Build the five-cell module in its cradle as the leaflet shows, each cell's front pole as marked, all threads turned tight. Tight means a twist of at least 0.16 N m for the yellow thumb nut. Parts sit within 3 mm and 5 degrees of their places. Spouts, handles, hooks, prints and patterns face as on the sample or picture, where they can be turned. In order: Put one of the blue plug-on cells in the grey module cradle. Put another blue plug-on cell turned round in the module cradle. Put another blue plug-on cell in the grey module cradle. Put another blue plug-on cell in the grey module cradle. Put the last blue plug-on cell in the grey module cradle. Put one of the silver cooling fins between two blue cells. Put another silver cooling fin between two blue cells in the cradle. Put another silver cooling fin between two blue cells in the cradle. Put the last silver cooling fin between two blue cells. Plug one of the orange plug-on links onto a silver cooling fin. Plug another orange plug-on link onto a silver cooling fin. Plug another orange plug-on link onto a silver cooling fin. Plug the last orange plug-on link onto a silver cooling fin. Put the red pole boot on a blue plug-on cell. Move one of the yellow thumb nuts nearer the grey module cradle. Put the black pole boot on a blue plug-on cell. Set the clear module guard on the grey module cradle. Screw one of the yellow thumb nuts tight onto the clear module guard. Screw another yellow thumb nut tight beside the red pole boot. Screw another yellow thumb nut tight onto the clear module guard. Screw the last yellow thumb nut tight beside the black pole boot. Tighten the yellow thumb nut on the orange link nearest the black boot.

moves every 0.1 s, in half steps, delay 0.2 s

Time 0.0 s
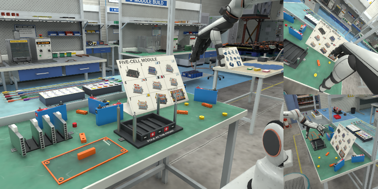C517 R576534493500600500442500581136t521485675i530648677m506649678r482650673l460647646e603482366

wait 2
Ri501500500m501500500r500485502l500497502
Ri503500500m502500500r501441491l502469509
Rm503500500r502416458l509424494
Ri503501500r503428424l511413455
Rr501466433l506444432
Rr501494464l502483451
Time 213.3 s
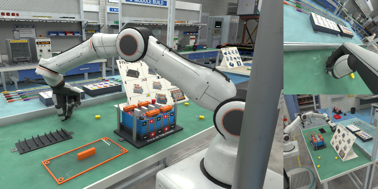C517 R406604494500600499510501599011t521548677i534579679m509582678r486557594l470556585e497511416

Rt502523493i498488496m499493495r500500496l501500496
R502494500m499492496r500500496
R502476500m499491496r500500496l501501496
R502452500t504519494i497489496r500500496l501501496
R504424499r500500496
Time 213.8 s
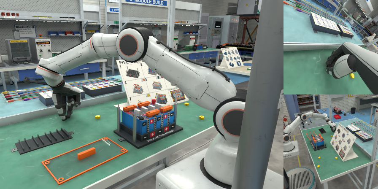C517 R406603494500600499510501599007t520551676i535578678m508580677r486557590l470556581e497510415

R504404499m500492497r500501496l500501497
R504390499t504520494i496488496r500501496l500501497
R502388502t504523492i496487495m500490496r500501496l500501497
R502398502t504525491i496485494m500489495r499501496l500501497
R504414499t505526491
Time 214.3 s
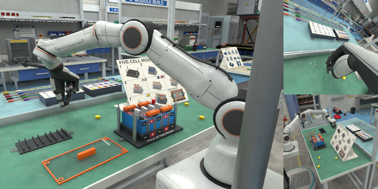C517 R406583494499600500510500599007t520551676i534578678m508580677r486558585l470557576e500505414

R504462499r499502498l500501498
R504510499m499488494
R502522500
Rr500502499
R504498499
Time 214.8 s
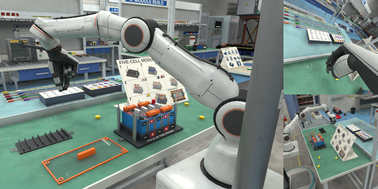C517 R406568494500600499510501599006t521551676i534578678m509580677r486559580l469559573e501504414

hold
B499499500
B494494500
B484484500
B473473499
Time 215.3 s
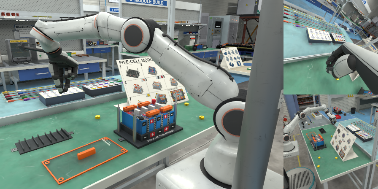C517 R406569494500600499510501599006t521551676i534578678m509580677r486561580l469559572e501504414

B465466499
B461462499
B462462499
B467466499
B475474500
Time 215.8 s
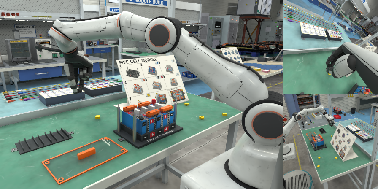C517 R428569491500600499511501599006t521551676i534578678m509580677r486561580l469559572e522503410

B485486500
hold
hold
hold
hold
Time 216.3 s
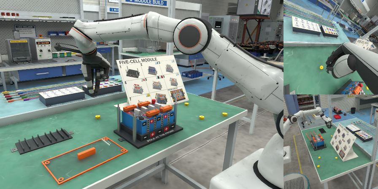C517 R444569488499600499511501599006t521551676i534578678m509580677r486561580l469559572e538504408

hold
R507480496
R512468491500498500500
R530472477500492500500
R546486465500488500500t506526491i496484494
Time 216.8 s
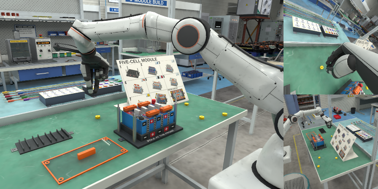C517 R444568488500600499511501599006t521551676i534578678m509580677r486561580l469559572e538503408

R556494457500486500500
R565498451500484500500
R572502443500482500500
R577504440500482500500
R580506437500482498500
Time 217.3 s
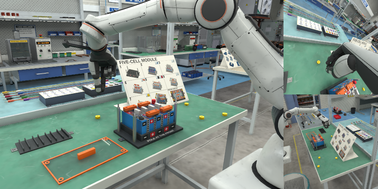C517 R456565479500600500499500600006t522551676i534578679m509580677r486561580l469559572e553485399

R582506437500480498500
R580506437498480498500
R580506437498480498500
R582504437500480498500
R581504439500480498500
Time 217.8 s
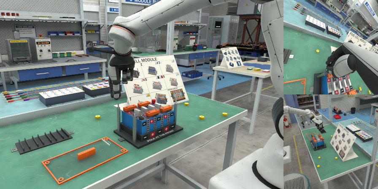C517 R477566462499600501481499598006t522551676i534578679m509580677r486561580l469559572e577470387

R579508442498482498500
R569514448498484498500
R555522459498486498500
R532526477498492498500
R513524493
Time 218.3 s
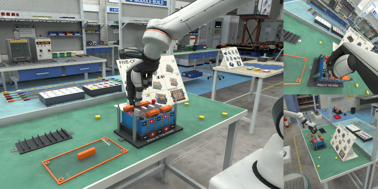C517 R498569446499600501463498593006t522551676i534578679m509580677r486561580l469559572e602465375

R502516500
Rt505525491i496483493m499489495
hold
hold
hold
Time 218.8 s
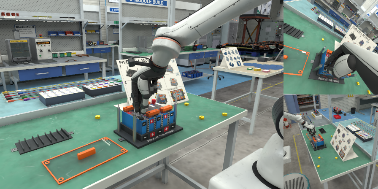C517 R502574443499600500460499592006t522551676i535578679m509580677r486561580l469559572e604465374

hold
hold
R500500502
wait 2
R502500500
R503504497
R503510495
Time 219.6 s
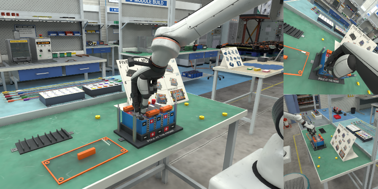C517 R501574443499600500460500592006t522551676i535578679m508579677r486561580l469559572e604465374

R503510497
R502510500
R502508502
R502508500i495483493
R502508500
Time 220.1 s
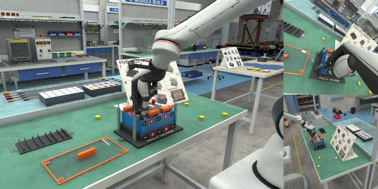C517 R502576443499600500460499592006t522551676i535578679m508579677r486561580l469559572e603465375

R502508500
hold
hold
hold
R504508499
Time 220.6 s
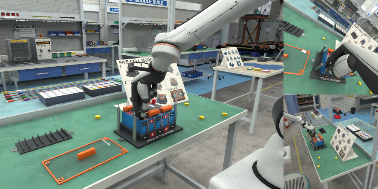C517 R502578443499600500460499592006t522551676i535578679m508579677r486561580l469559572e602465375

R504512499
R502514500
R502514500
R502512500
hold
R504512499
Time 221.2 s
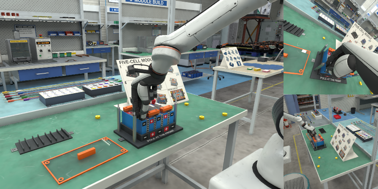C517 R501579443499600501460499592005t522551676i534577678m508579677r486561580l469559572e602465375

hold
hold
R502510500t503519494i496487495m500493497
R502506500t501507498i499496498m500498499
R502504500t500499500i500501500m500501500
R502502500i500501500m500501500
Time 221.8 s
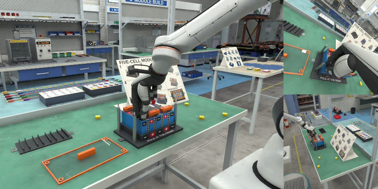C517 R502580443499600501460499592006t521551676i534578678m508579677r486561580l469559572e602465375

R502500500t501499500i500502500m500502500
R502498500t501498500i500502500m500503500
Rt501495500i500507500m500507500r500499502l500499502
Rt500491500i501514500m500511501r500498506l501497504
Rt500494500i499511499m501513501r500498505l501497507
Rt500498500i499505500m501512502r500498509l501499505
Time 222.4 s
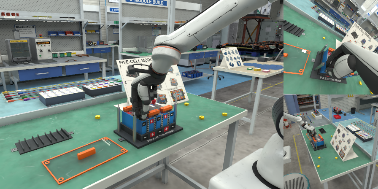C517 R502579443499600500460499592013t522547677i535582679m508582677r486561580l469559573e602465375

R502498502t500501500i499499500m501510502l500500503
R500484500r500499507l500500502
R496466499t500497500i500502500m501511502r500500503l500500502
R479448488500496500500m500505501r500500503l501500502
R460444474500492500500m500498500l501500502
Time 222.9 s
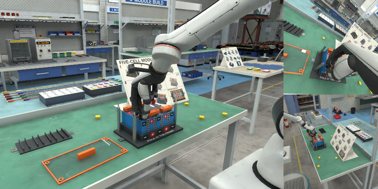C517 R502578442499600501460499592029t522542677i534591678m509595678r486557591l469556580e603465375

R436474461500486500500m499494500l501500502
R424512453500484500500l500500502
R418532452498484500500l500500502
R418534450498484500500
R418536450498484500500
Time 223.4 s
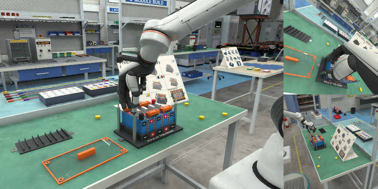C517 R488570434499600501452499588034t521539676i534594678m509595678r486557594l470556583e599465376

R419536450498484502500
R420534452498484502500
R422534454498484502500
R431540458498484502500
R445542465500488502500
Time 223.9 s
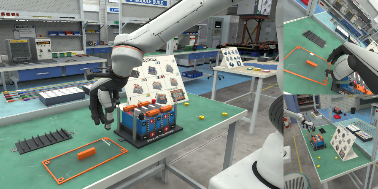C517 R466580421501600500440500580034t521539676i534594678m509594678r486557594l469556584e580468379

R469538480
R490530492499498504500
R500516500
hold
hold
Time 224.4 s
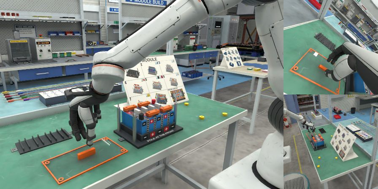C517 R453590413501600500433500574034t521539676i534594678m509594678r486557594l470556584e567473379

hold
R504512499500498500500
R504526499
R502536500500500498500
R502536500
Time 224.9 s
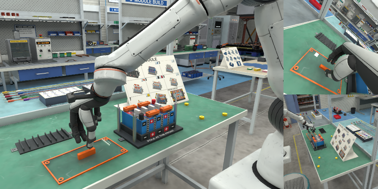C517 R453593413500600500432500573034t521539676i534594678m509594678r486557594l470556584e567473380

R502528500
R504520499t500502500i500496499m500496499
R502512500t500504500i500494499m500494499
R502508500t500504500i500495500
R502504500t500504500i500496500m500495500
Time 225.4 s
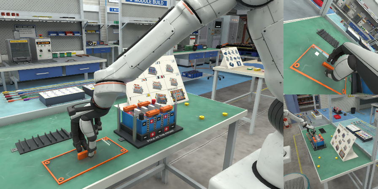C517 R453601413501600500432501574031t522540676i534592678m509592678r486557594l469556584e562475380

Rt500504500i500496500m500496500
Rt500504500i500495500m500496500
Rt500504500i500496500m500496500
Rt500504500i500496500m500496500
Rt499504500i500495500m500496500
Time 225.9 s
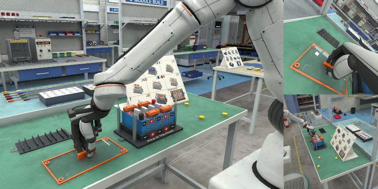C517 R453602413501600500432501574017t522546676i534584678m508585678r486557594l470556584e561476380

Rt499504500i500498500m500495500
Rt500504500i500501500m500501500
Rt501514496i498493498m500494497r500500498l501500499
Rt503528489i497485494m499487493r500500496l501500496
R502496500t505539482i496479491m499480490r500500496
R502478500r500500496l501501496
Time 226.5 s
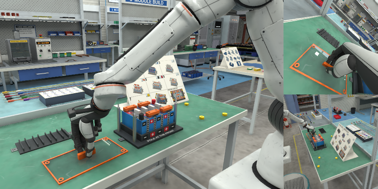C517 R453602413501600500432501574009t522551677i534582678m509582678r486557594l470556584e561476380

R502452500t505538483i496479492r500500496l501501496
R502422500m498480490r500500496
R502400502r500501496l500501497
R507386505r500501496l500501497
R515390511
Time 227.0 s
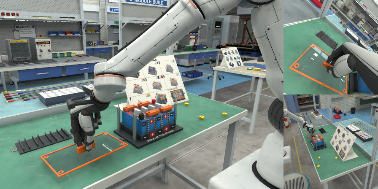C517 R453591413500600500432500574006t522553676i535580678m508581678r486557587l470557577e569472379

R526394523r499501496l500501497
R540404534
R556422549500502500500
R567442561m500481490r500502498l500501499
R577464571500502498500
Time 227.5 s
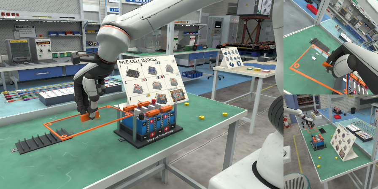C517 R460563419500600500432500574006t522552676i535580678m508580678r486558581l469559573e585467378

R582480574500504498500
R582496574
R579502573
R582506576502504500500
R582504576
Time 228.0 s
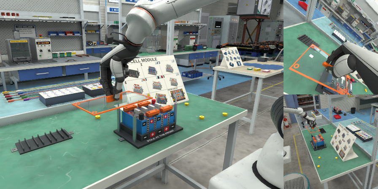C517 R478557436500600499434501575006t522552676i535580678m509581678r486560580l469560572e596465377

R584504574500504498500
R582506574
R574512566502502500500
R566518557
R543524536502502498500
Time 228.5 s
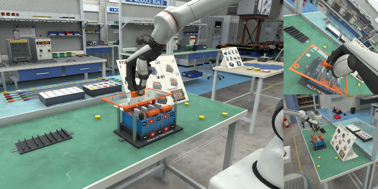C517 R500560457500600499436501577006t522552676i535580678m509581678r486560580l469560572e603465375

R518528517502502498500
R503518503
hold
hold
hold
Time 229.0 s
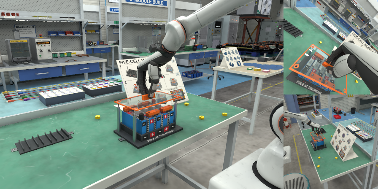C517 R509566466501600499437501577006t522552676i535580678m509581678r486560580l469560572e602465376

hold
R501498496502502502500
R501498494505506503500
R503502495
R503506497502502502500
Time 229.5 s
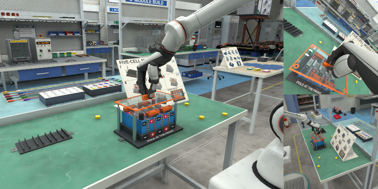C517 R509566466500600500437500578006t522552676i535580678m509581678r486560580l469560572e603465375

R502512500
R502510500t506539482i494479491r499501499
R502510500
R502510500
R502512500
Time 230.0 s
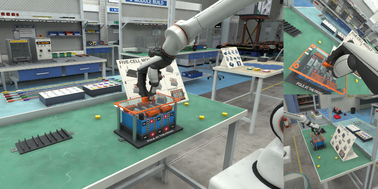C517 R509569465499600502439498579006t522553676i535580678m509581678r486560580l469560572e603465375

R502510500
R502504500
hold
hold
Rt503520493i498489496m499490496
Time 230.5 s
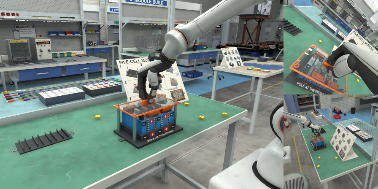C517 R509572465499600502439498579006t522553676i534580678m509581678r485561579l469560572e602465376

Rt500499500i500499500m500499500
R502498500i500501500m500501500
Rt500499500i500502500m500502500
R502498498t500499499i500502499m500502499
Rt500498500i500503500m500502500
R502498500t500492500i500509500m500508500r500500504l501497503
Ri499508500r500498505l500498504
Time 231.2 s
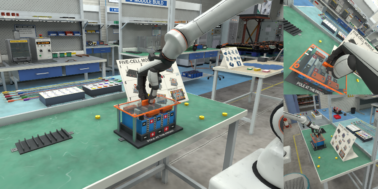C517 R509572465499600502439498579012t522550676i534583678m509584678r485561579l469560572e602465376

Rr500497510l501497508
Ri500501500l501499505
R502494500r500500505l501500502
R502478500r500500503l500500502
R497460503500498500500t500497500i500503500m500503500r500500503l500500502
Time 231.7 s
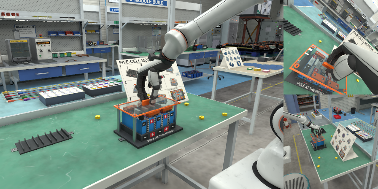C517 R509571465499600502439498579028t522542676i534591678m509591678r486558589l469556580e602465376

R474452514500490500500t500495500i500505500m500505500
R449456528500480500500r500499502l501500502
R428488538498472498500l501500502
R418522545498468500500
R416542545498468500500l501499502
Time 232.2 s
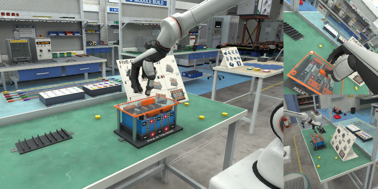C517 R499562470500600502429499570037t521537676i534596678m509596678r486557593l469556583e596465381

R418544545500468502500
R416544545501468504500
R416544545499468504500
R416544545499468504500
R416544545501468504500
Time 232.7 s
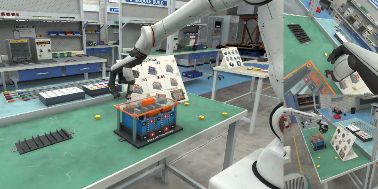C517 R477573481501600500412501548037t521537676i534596678m509596678r486557594l470555585e579472399

R416544545501468504500
R420544544500470502500
R425548541500472502500
R439548532499478504500
R463542520499486504500
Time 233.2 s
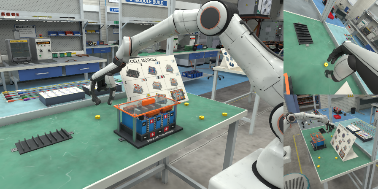C517 R454585493502600500402502519037t521537676i534596678m509596678r486557594l470555585e559491419

R488532509501496504500
R500518502
hold
hold
hold
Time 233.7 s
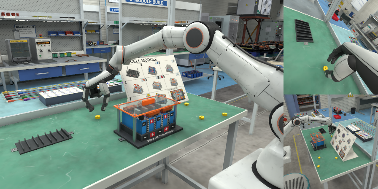C517 R447594497501600499401501510037t521537676i534596678m509596678r486557594l470555585e551505427

R502512500
R502524500
R503534497
R504534499
R502528500
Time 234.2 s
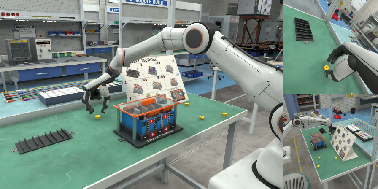C517 R447598497500600499401500511037t521537676i534596678m509596678r486557594l470555585e550506428

R502518500t500502500i500497500m500497500
R502510500t500504500i500495500m500494500
R504508499i500495500
R502504500t500504500i500494500m500494500
R504502499t500503500i500494500m500494500
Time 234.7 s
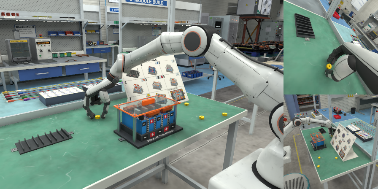C517 R447604497500600499401500511031t522540676i534592678m509592678r486557594l470555585e550508429

Rt500503501i500494500m500494500
Rt500503501i500494500m500494500
Rt500504500i500494500m500494500
Rt499501500i500494500m500499500
Ri499493499
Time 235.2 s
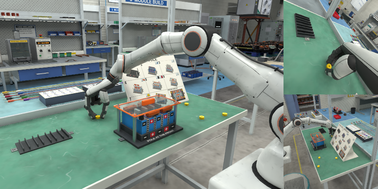C517 R447604497500600499401500511019t522544677i534584678m509584679r486557594l470555585e550508429

Rt500506498i499497499m499496498
Rt501514496i498495498m499492497r500501497l500501497
Rt502522494i498493497m499489496r500500496l501500496
R504500499t502523493i498491496m499489495r500500496l501501496
R503486497500498500500r500500496l501501496
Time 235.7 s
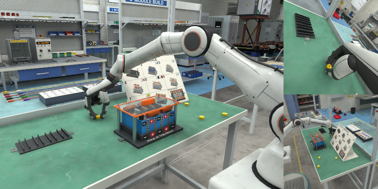C517 R447604497500600499401500511015t521545677i534580678m509582678r486557592l470556583e550508429

R508468490500496500500t502521494r500500496
R521450473500490500500r500501496l500501497
R537442453500484500500r500501496l500501497
R545440443500480500500
R548438438500476500500r500501496l500501497
